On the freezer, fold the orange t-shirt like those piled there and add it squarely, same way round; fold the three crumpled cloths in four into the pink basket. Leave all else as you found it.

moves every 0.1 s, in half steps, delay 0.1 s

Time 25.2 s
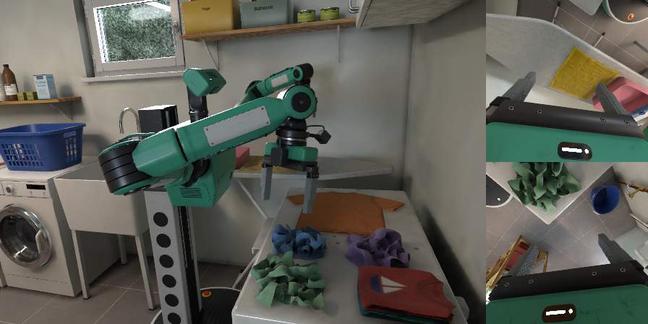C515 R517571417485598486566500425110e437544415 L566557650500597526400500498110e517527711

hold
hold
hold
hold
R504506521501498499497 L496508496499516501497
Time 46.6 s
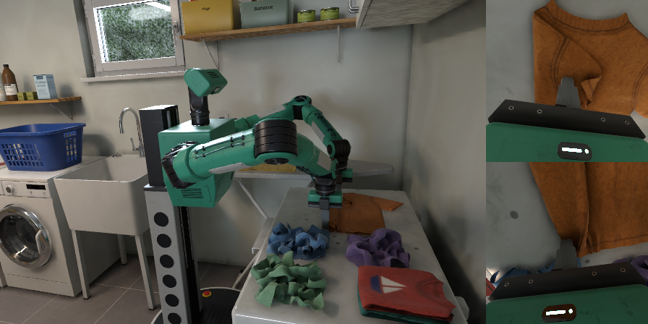C515 R562636516500600500595500468000e515541447 L590634574500600500595500468000e567546658

R484502504 L511498497
R484502504 L513500496
R484502504 L513498496
R484502504 L511498494
R484500504 L513498496
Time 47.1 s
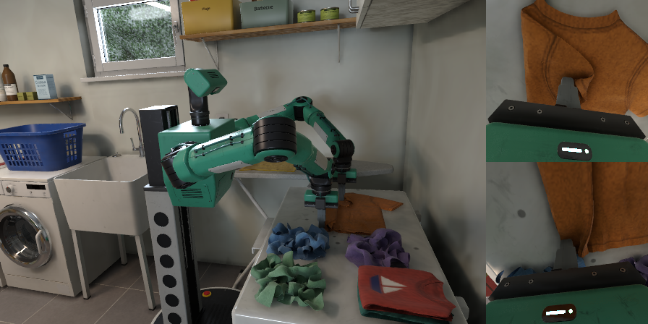C515 R559636517500600500595500468000e514539447 L594634573500600500595500468000e568547656

R486498503 L516498496
R490496501 L520498494
R493494499 L521498493e506504483
R493492499 L520500492e504502484
R493492499 L521498493e506506483
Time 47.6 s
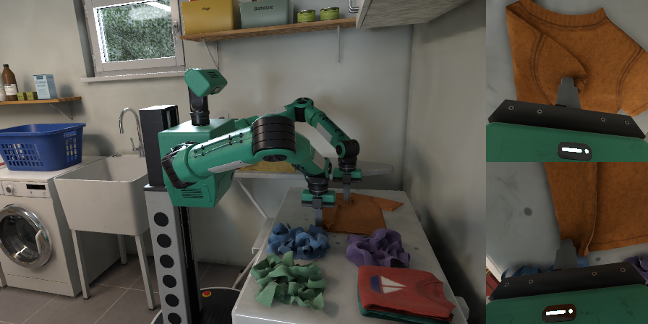C515 R557636517500600500595500468000e514539447 L599634571500600500595500468000e568548654

R496492499 L520500494e506510486
R508494494 L520498494e504508487
R523496492 L518498493e504508484
R530498490 L518498493e506508480
R530500490 L518498493
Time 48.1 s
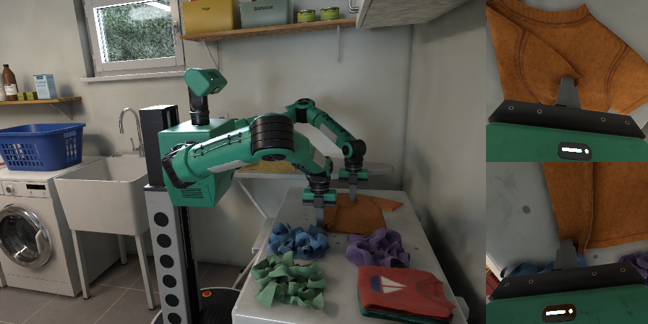C515 R558634516500600500595500468000e513538446 L604634569500600500595500468000e569549651

R530500487 L518498493
R530498487 L518498493
R530498490 L517500494
R530500490 L518500496
R530500490 L520500494
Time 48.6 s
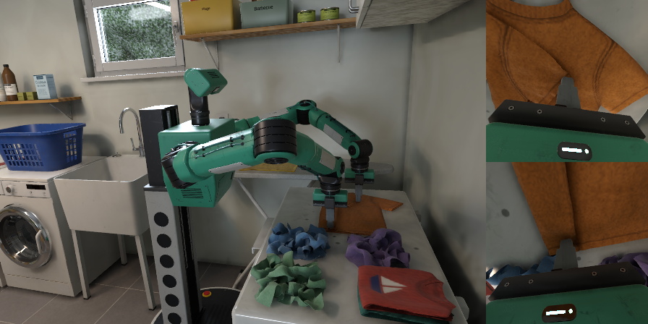C515 R567634513500600500595500468000e515541447 L610634567500600500595500468000e570550647

R528496492499500499510 L518494493500500500510
R524476499499500499509 L517476494500500500509
R520454506500500500509e504482513 L517456497500500500504e499486487
R518442510 L517444497e496480490
R518444510500500500508 L517442497499500499513e497478486
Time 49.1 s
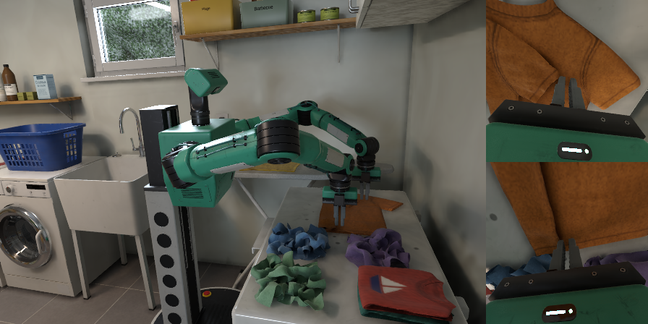C515 R574630512500600500595500468014e516540449 L615630566499600500595501468009e571550645

R518446510 L518444496
R518448510 L518448496
R510466507 L510468499
R503486503 L503486500
hold
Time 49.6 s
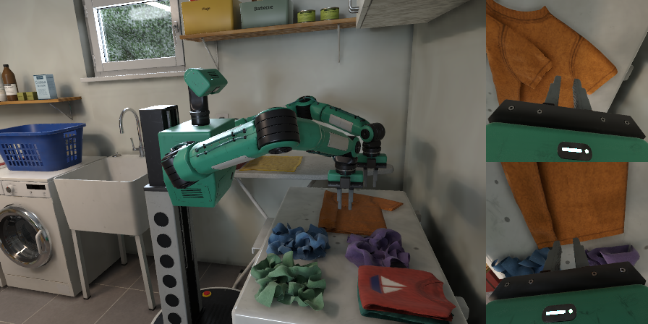C515 R579618514499600500595501468022e516535452 L620618565500600500595500468022e570545643

L497498500
R501502499 L500500500
R523512486 L520512494
R547524473500498500503 L542524489500498500504
R561532467 L555534484
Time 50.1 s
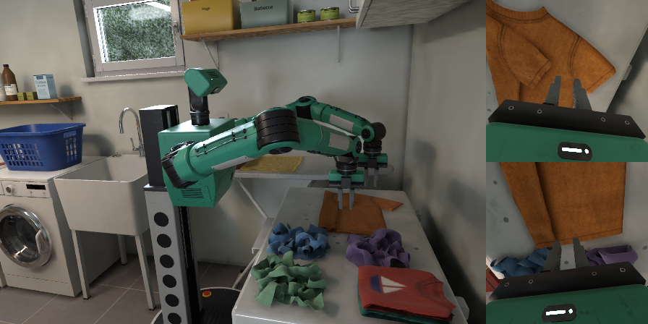C515 R581618513500600500595500468022e517536452 L621618564500600500595500468022e570546641

R562534466499498499504 L557534483500498500506
R559532469e525532520 L552532484e508540438
R558530467500498497506e527534521 L552528484e504540431
R559530469 L554528486
R557532469500500500500 L551530486501498499500
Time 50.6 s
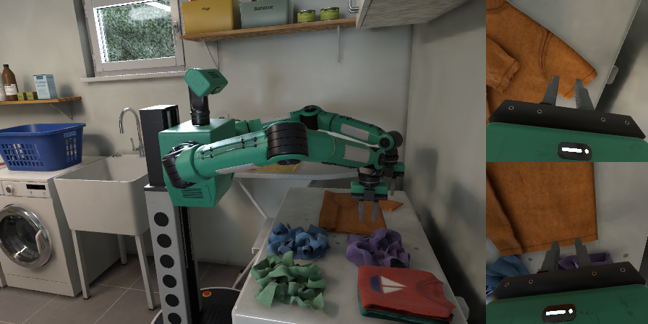C515 R597627505500600500595500470028e523545456 L636627560499600500595501469028e572556627

R535526482 L531526492
R511518494 L508520497
R497514500 L497514503
R496514501 L494514503499500499500
R497518500 L497516503
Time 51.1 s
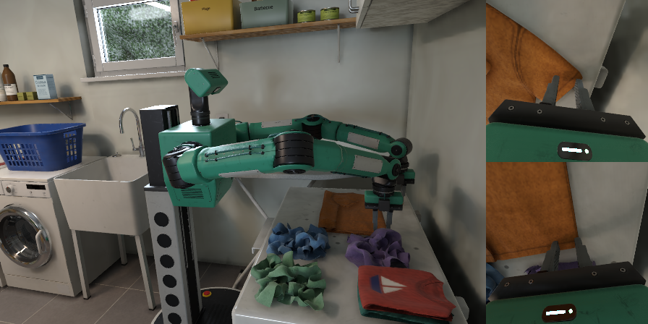C515 R605634500500600500595500470028e527551458 L643634558500600500595500470028e572564618

R500516500 L499516501
R499510501 L499510501
hold
hold
hold
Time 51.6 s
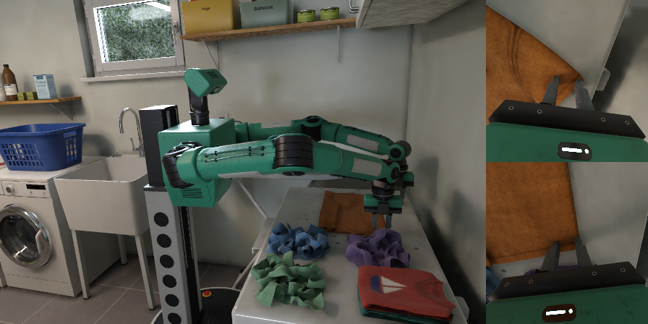C515 R605636500500600500595500470028e527553459 L643636558500600500595500470028e573566618

R496506501500500500494 L494504503500500500495
R493504501500500500490 L492504503500500500490
R492504503 L489504503
R492504503500500500492 L489502503501500501493
R490504504 L489502503
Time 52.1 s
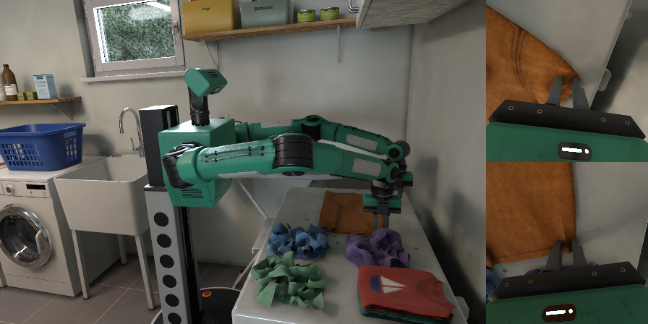C515 R604636501500600500595500470011e527552458 L642636558501600500595499470012e573565619

R492504503500500500497 L490504504500500500496
R489504503 L490504504
R489504503500500500495 L490504504501500501495
L492504503
R494504500 L493504501
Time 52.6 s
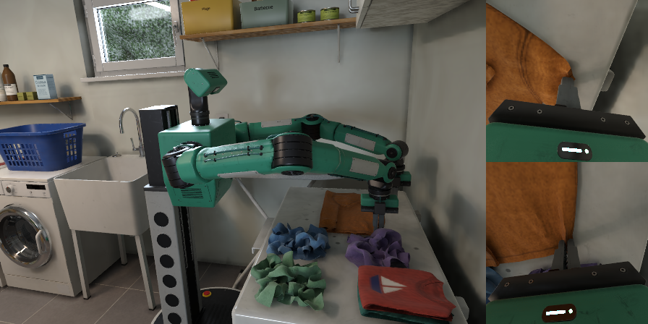C515 R603636501500600500595500470003e526552457 L641636559500600500595500470000e573564622

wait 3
L496502501
R496498501 L496498501
R496492501 L496492501
R496486501 L493486501e497490494
R494482503 L492482503
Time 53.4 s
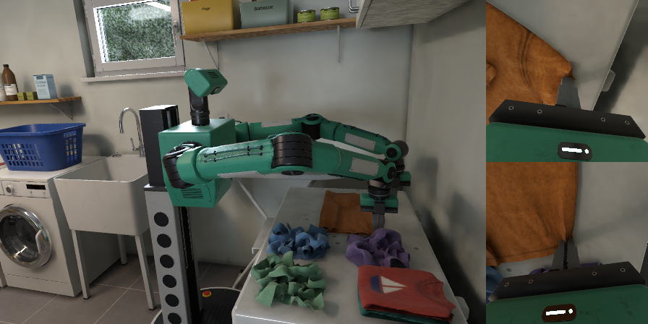C515 R602636501500600500595500470003e526551457 L641636559500600500595500470000e573563622

R494486503 L493484501
hold
hold
hold
L497496503500500500521
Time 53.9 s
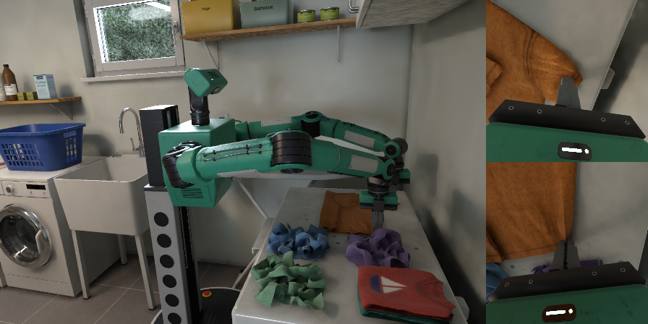C515 R602634501500600500595500470003e525550457 L640633559500600500595500470000e573561622

L496492504499500499540
L496490504499500499538
L496490504
L497496503
L499502501
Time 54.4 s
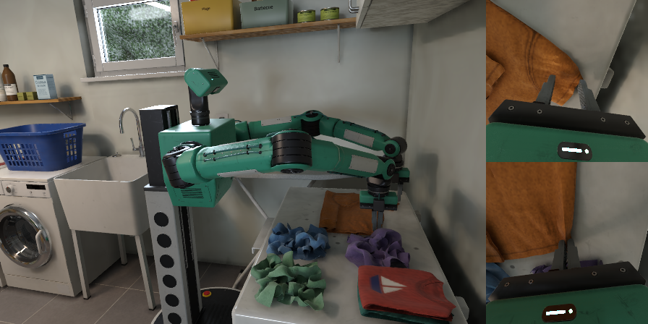C515 R602634501500600500595500470003e525550457 L640632559500600500595500470042e573560624

L497508500
L496510501
L496512501
L499512501
L499512501
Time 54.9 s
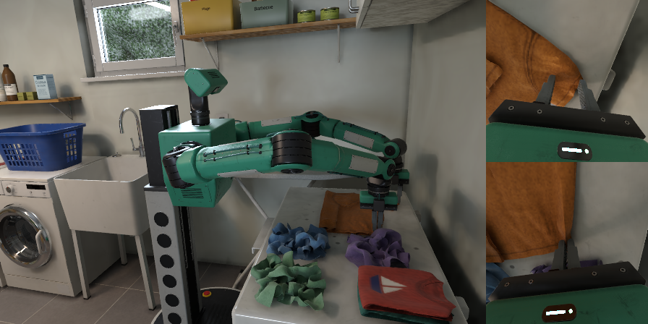C515 R602634501500600500595500470003e525550457 L639634559500600500595500470042e573561624

L499512501500500500494
L494506503
L492506503500500500493
L490506504
L490504504501500501494
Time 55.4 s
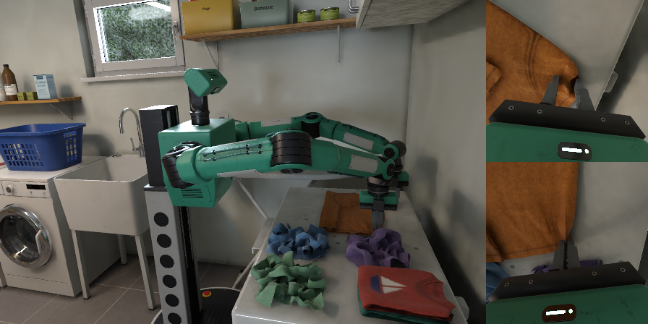C515 R602634501500600500595500470003e525550457 L639636559501600500595499470029e573562624

L489504503
L489506503500500500494
L487506504
L489504506501500501494
L490504504
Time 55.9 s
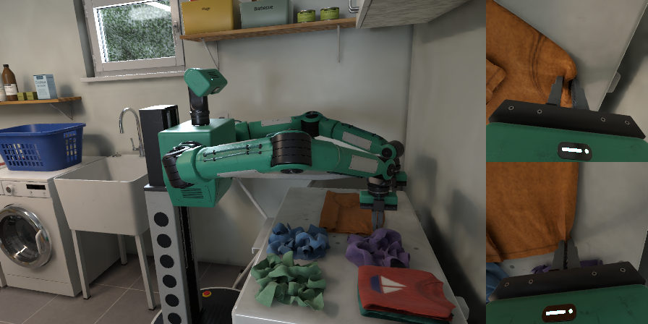C515 R602634501500600500595500470003e525550457 L637636560501600500595499470017e573561627

L490506504501500501497
L487506504
L489504506500500500497
hold
L496506501500500500504
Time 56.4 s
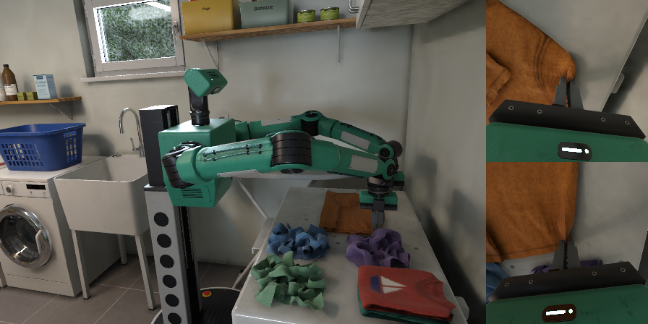C515 R602634501500600500595500470003e525550457 L636636561501600500596500470004e573561628

hold
L496504501501500501495
hold
L493506501
hold
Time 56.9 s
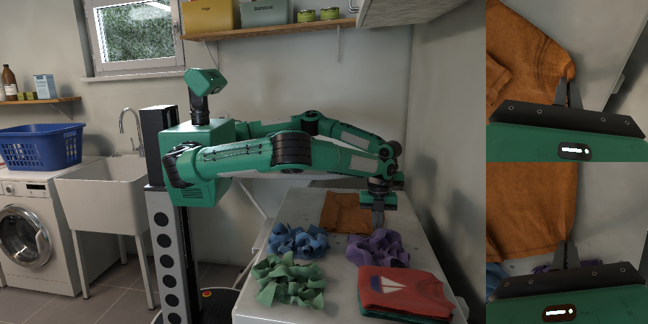C515 R602634501500600500595500470003e525550457 L635636561500600500596500471003e573561628

hold
hold
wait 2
L496502501
L496494501
L496488501
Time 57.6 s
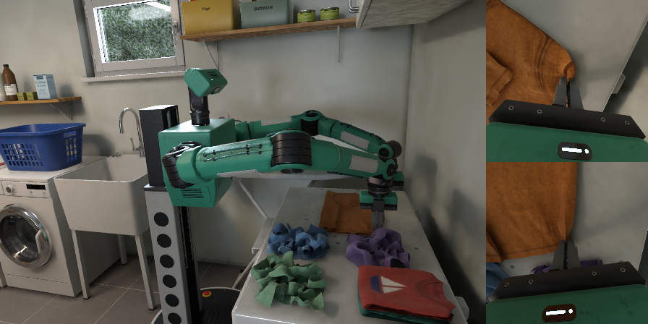C515 R602634501500600500595500470003e525550457 L635636561500600500596500470003e573560629

L496484501e497492494
L493484501
hold
hold
hold
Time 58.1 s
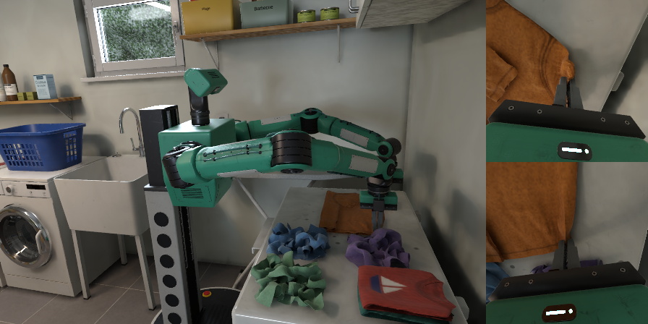C515 R602634501500600500595500470003e525550457 L634633561500600500596500470003e573558629

R496494501499498496500 L490484504497500497500
R492490503499498493500 L482466507497500494500
R489486503497500492500 L473456510497500492500
R487486504497500492500 L469460508497500492500
R489488503497500492500 L467466510497500492500
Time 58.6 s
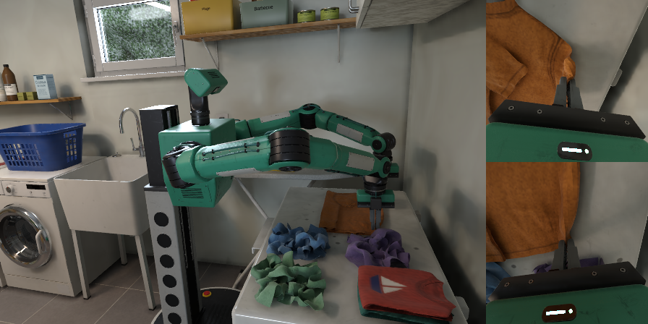C515 R600632502504600499595495470003e524548455 L631627562505600499595495470003e572553635

R487490504499500493500 L466468511497500494500e492468528
R484492504499500493500 L460470511497500494500
R484490504497500492500e493482499 L458472514499500493500
R483492506497500492500 L455476514497500492500
R483492506497500492500 L455480514497500492500
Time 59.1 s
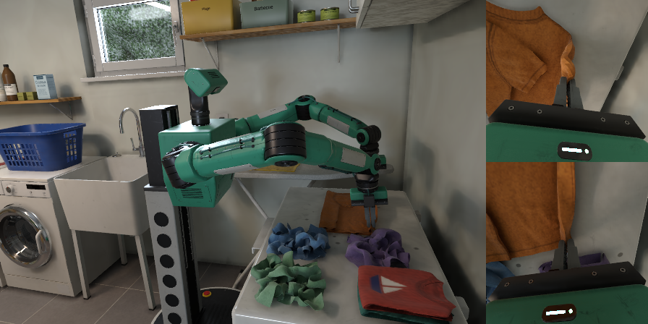C515 R597630503511599497595488470003e521544453 L621620565511599497595488470003e569544645

R483496506499500493500 L455488514499500493500
R484496504499500493500 L453492513499500493500
R483498506497500492500 L455496514497500494500
R483498506497500492500 L455500514497500492500e489486525
R483500506497500492500 L458506514497500492500e490486521
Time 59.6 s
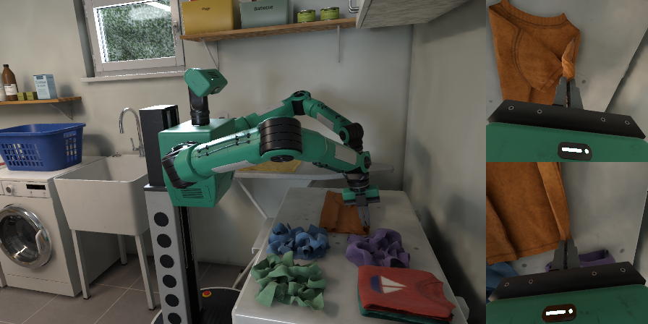C515 R593630504518598495594481471003e518540451 L610618569518598494594482471003e566540655

R486502503497500492500 L459510513497500492500
R487504504497500492500 L463516511499500493500
R487504504499500493500 L465520510499500493500
R489504503499500493500 L469522508497500492500
R489504503497500492500 L472524508497500492500
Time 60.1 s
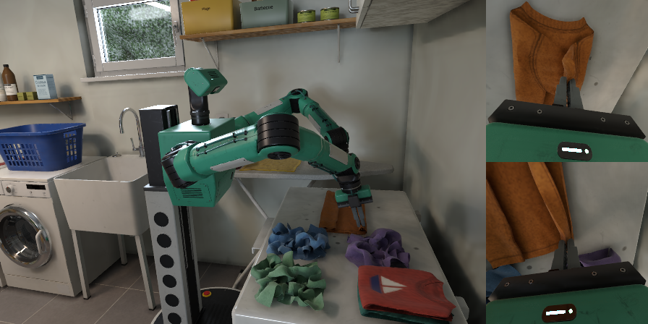C515 R590631505525597493592474471003e517538450 L600622572525597493592474471003e563537661

R490506504497498492500 L477530506497500492500
R492508503497498492500 L483532506497500492500
R494510500497500492500 L487534504497500492500e504512496
R496508501499500493500e501516496 L492532503499500493500e506510494
R497504500499500496500e503516494 L494520500499500496500e504508493
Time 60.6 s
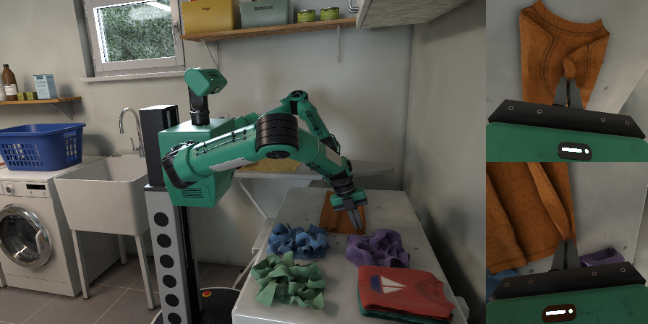C515 R588633506532594490590467472003e516538450 L595631573531594490590467472003e563540663

R499500499
hold
hold
R501496499503500511510 L504494501503500511510
R506492497507500524517 L510492499507500524521
R510492496508500528500 L511494497510500530500
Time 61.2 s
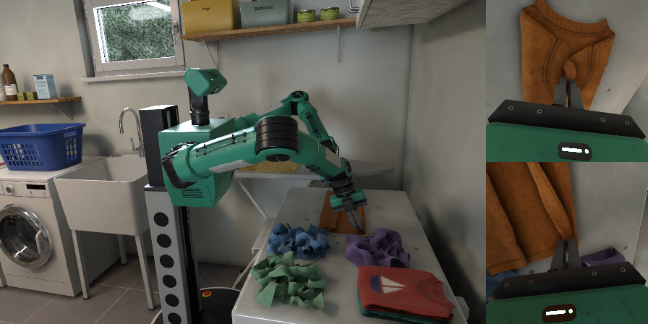C515 R588633505530595491591469472013e516540449 L595632573530595491591469472013e564540662

R508496497510500530510 L508496494510500530512
R507498499510500530500 L508498497508500528500
R506500497508500531510 L508498497508500528512
R506502497507500530500 L508502497510500530500
R506504497507500527500 L510502496508500528500e516522459
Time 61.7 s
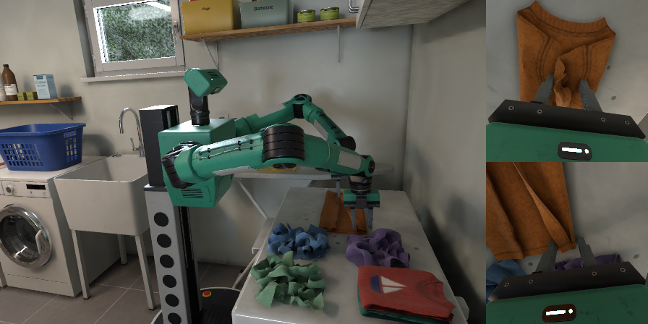C515 R591632505503600499595497470040e521546452 L599631572503600499595496470048e567544656

R503502497506500517500 L506502497504500518500
L500498500
hold
hold
R499498501
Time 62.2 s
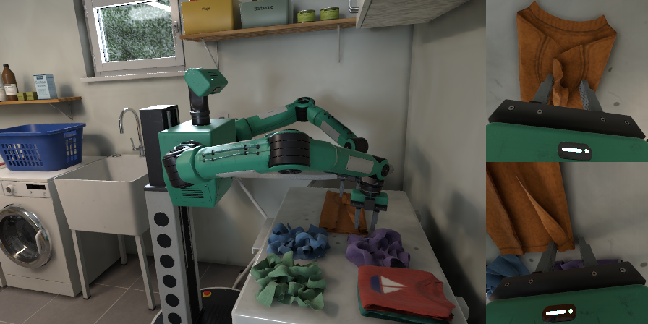C515 R592633504490599503595511471040e524550454 L600632572490599503595511470048e569547651

hold
hold
R499498501
hold
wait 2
R506488506499500496491 L496500499
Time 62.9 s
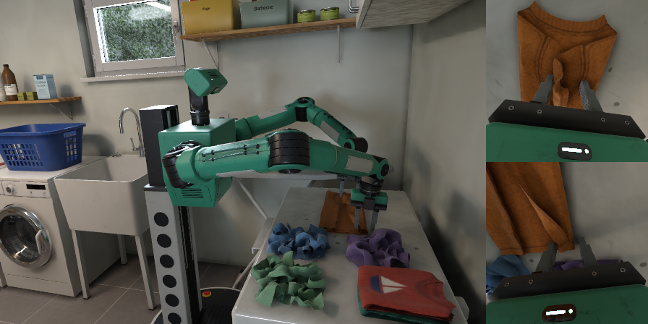C515 R592633505490599503595510471040e524550454 L600632572490599503595511470048e569547651

R514478511497500489482 L492500494
R518472516496500484500 L490500493
R517476517496500487490 L490498493
R517488531497500492500 L489498494
R518502544500502497494 L484498496
